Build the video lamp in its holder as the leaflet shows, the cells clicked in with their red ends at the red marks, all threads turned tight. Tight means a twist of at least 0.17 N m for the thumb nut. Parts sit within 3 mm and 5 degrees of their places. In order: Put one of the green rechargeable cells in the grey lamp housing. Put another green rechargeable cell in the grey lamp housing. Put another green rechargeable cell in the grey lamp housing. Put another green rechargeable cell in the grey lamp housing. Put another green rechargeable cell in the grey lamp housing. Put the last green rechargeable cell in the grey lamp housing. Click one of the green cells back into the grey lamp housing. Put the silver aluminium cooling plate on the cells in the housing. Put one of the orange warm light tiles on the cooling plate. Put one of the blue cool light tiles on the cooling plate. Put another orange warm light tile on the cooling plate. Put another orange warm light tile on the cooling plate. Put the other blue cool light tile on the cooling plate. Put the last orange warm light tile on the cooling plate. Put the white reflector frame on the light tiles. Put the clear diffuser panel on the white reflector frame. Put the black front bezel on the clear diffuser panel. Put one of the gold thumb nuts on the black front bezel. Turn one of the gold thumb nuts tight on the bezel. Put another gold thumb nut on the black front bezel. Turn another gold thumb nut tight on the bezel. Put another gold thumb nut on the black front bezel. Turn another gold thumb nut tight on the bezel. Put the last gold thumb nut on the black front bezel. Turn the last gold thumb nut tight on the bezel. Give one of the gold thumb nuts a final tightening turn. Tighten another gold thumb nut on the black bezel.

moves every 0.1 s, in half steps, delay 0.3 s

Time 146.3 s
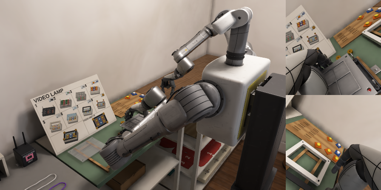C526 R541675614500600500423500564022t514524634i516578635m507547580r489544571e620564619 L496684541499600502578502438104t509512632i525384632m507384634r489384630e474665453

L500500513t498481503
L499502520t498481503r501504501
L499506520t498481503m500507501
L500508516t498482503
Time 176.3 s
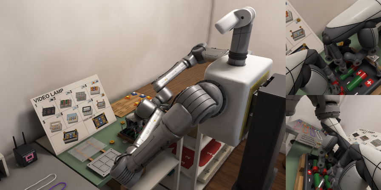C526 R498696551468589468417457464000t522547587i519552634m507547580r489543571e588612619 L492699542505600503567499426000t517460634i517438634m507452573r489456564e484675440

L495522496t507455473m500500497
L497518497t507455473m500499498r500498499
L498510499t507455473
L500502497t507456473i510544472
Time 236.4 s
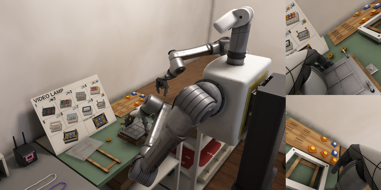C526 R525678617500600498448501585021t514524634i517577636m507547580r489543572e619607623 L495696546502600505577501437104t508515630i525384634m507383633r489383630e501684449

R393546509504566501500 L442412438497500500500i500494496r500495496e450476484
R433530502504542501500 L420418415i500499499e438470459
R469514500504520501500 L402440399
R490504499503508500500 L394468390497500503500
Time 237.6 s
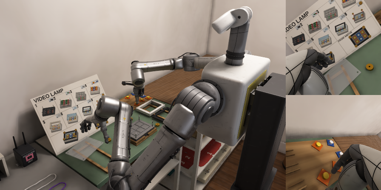C526 R493692621500600500511500599021t514524634i517577636m507547580r489543572e575624610 L443675494501600501577500436104t508520627i525377629m507378630r488377625e484669404

L491498489
L500498497
hold
L503498500499500502500
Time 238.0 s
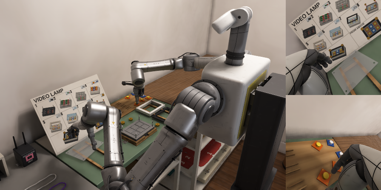C526 R493692621500600500511500599021t514524634i517577636m507547580r489543572e575624610 L435675487501600501577500436104t508520627i525377629m507378630r488377625e484666398

hold
hold
hold
L504496501
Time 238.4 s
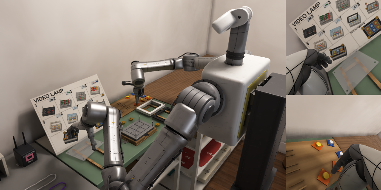C526 R493692621500600500511500599021t514524634i517577636m507547580r489543572e575624610 L435675487500600500577500436104t508520627i525377629m507378630r488377625e484666398

R504496501 L506496502
hold
R503498500 L503498500
hold
R502500501t500502500i499498500
R499504510t501506500i500494500
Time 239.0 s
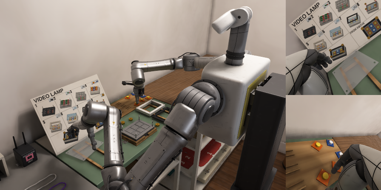C526 R494692621500600500511500599021t514524634i517577636m507547580r489543572e575623611 L436675487500600500577500436104t508520627i525377629m507378630r488377625e484666398

R497512519i500494500
R498522521t501505500i500493500
R498530521502498501500t501504500i500494500
R498526514t500504500i500493500
R500518506t501504500i501493500
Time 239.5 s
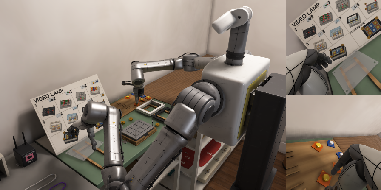C526 R493694623501600500511500599013t515529634i517571636m507547580r489543572e575624610 L436675487500600500577500436104t508520627i525377629m507378630r488377625e484666398

R503508500t501504500i501493500
Rt500503499i501494498r500500499
Rt501509497i502489496m500500497r500500497
Rt501511497i502489496
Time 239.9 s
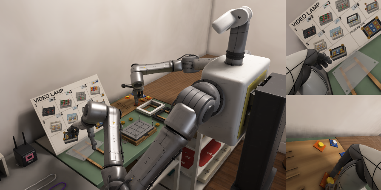C526 R492699626500600500510500599007t516532635i517565637m507547580r489543572e574626609 L436675487500600500577500436104t508520627i525377629m507378630r488377625e484666398

Rt501512497i502488496m500500496r500500497
Rt501514496i502487495m500500497r500500497
Rt501515496i502485495m500500497r500500497
Rt501516495i502484494m500500497r500500497
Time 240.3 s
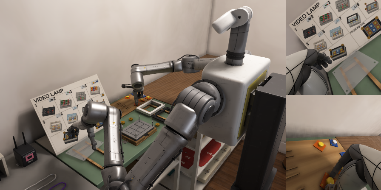C526 R492699626500600501510499599008t515532635i517564636m507547578r489543569e574626609 L436675487500600500577500436104t508520627i525377629m507378630r488377625e484666398

Rt502517495i503483494m500500497r500501497
R501488498t502518494i503482493m500500497r500501497
R503472497t502519494i503481493m500500497
R502454486499496502500t502519495m500500497r500501498
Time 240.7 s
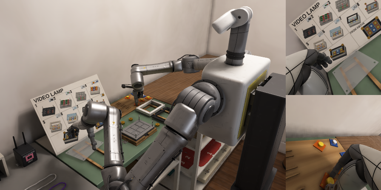C526 R492699626500600501510499599008t515532634i517565636m507547574r489543565e574626609 L436675487500600500577500436104t508520627i525377629m507378630r488377625e484666398

R500444469500490500500t502519495m500500497r500501498
R495456441500480500500t502519495m500501497r500501498
R492478413500470500500t502519494r500501499e494500498
R488494383498462499500t502519494r500501499e489512491
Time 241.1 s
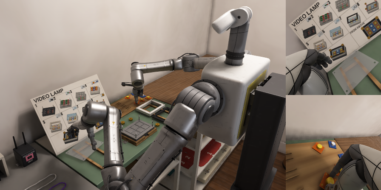C526 R492693624500600500508500600008t515532634i517565636m507547570r489545562e575622611 L436675487500600500577500436104t508520627i525377629m507378630r488377625e484666398

R487498363498456499500t502519494e479514485
R485500354498452499500t502519494
R486500349500448500500t502519494
R486498349500448500500t502519494
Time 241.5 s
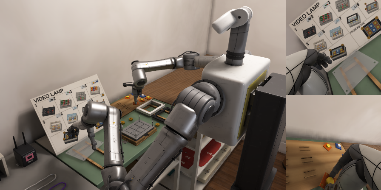C526 R490688603500600500485500599008t515532635i517565636m507548568r489546560e573623610 L436675487500600500577500436104t508520627i525377629m507378630r488377625e484666398

R486498349497450500500t502519494e453514466
R486498358497452500500t502519494e451514462
R489500370498456499500t502519494e451510462
R491498393498464499500t502519494e459508465
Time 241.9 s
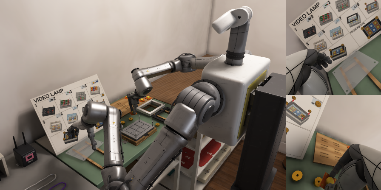C526 R486688571499600501449499586008t515532635i517565636m507548568r489546560e564624604 L436675487500600500577500436104t508520627i525377629m507378630r488377625e484666398

R493498421497474500500t502519494
R497498453499484502500t502519494
R501498477499492502500t502519494
R502498494t502519494
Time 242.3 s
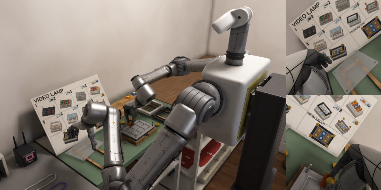C526 R484688546500600500426500568008t515532635i517565636m507548568r489546560e555626596 L435675487500600500577500436104t508520627i525377629m507378630r488377625e484666398

Rt502519494
Rt502519494
Rt502519494
Rt502519494
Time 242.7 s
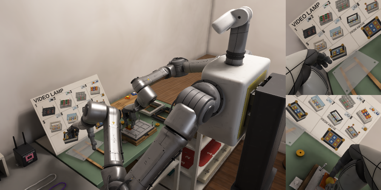C526 R483689541500600500423500564008t515532635i517565636m507548568r489546560e554626595 L436675487500600500577500436104t508520627i525377629m507378630r488377625e484666398

R504500501494500500500t502519494
R504502501489500501500t502519494
R506506502483500501500t502519494
R506510502480500502500t502519494
R506510502t502519494
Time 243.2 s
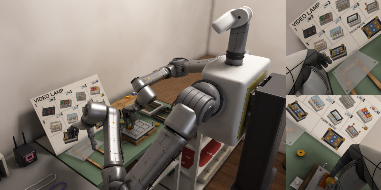C526 R483689541499600496423502564008t515532635i517565636m507548568r489546560e556627597 L436675487500600500577500436104t508520627i525377629m507378630r488377625e484666398

R503508503494500500500t502519494
R502504501t502519494
R502500504t502519494
R502498507t502519494
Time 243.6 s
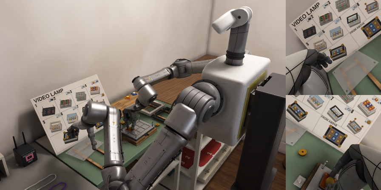C526 R484691541499599487423508563008t515532635i517565636m507548568r489546560e560629599 L436675487500600500577500436104t508520627i525377629m507378630r488377625e484666398

R503498505502500501500t502519494
R503500500509500502500t502519494
R503502497514500502500t502519494
R502502494517500501500t502519494
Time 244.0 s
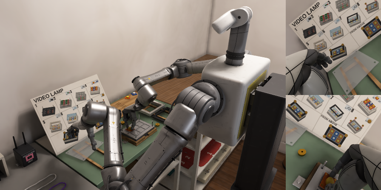C526 R484691542499599487423508563008t515532635i517565636m507548568r489546560e561629599 L436675487500600500577500436104t508520627i525377629m507378630r488377625e484666398

R502502494514500502500t502519494
R503500497509500502500t502519494
Rt502519494
Rt502519494
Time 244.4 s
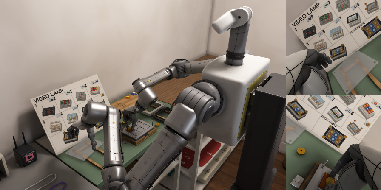C526 R483692541498600497423500564008t515532635i517565636m507548568r489546560e557628596 L436675487500600500577500436104t508520627i525377629m507378630r488377625e484666398

Rt502519494
Rt502519494
Rt502519494
R503500500t502519494
R504500498501500498500t502519494
Rt502519494
Rt502519494
